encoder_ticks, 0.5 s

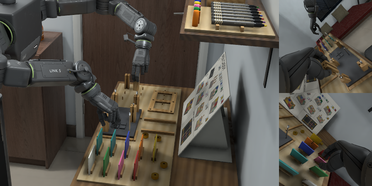R joints 108 69 -122 125 50 -57 71, 485 -263 161, 0 0 -100, 100 0 0, 18, tips 13 24 105, 20 55 106, 5 55 105, -8 34 56, -18 32 50. L joints 93 36 -101 87 122 -56 -52, 531 71 185, -1 0 -100, 1 100 0, 17, tips 12 -25 104, 20 -54 105, 5 -54 105, -9 -36 47, -18 -35 43. Torso joints 784. Base. Camera 726 -1442 868, -11 89 -44, 99 14 4
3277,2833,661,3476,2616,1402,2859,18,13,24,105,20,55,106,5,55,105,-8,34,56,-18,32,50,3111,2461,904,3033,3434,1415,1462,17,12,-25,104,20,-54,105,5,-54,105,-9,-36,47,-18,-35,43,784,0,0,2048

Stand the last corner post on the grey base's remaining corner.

3271,2832,660,3475,2609,1406,2864,19,13,24,105,20,55,106,5,55,105,-8,34,56,-18,33,50,3097,2212,902,2908,3389,1487,1596,2,14,-41,98,19,-46,103,5,-45,101,-9,-36,47,-18,-34,43,787,0,0,2048
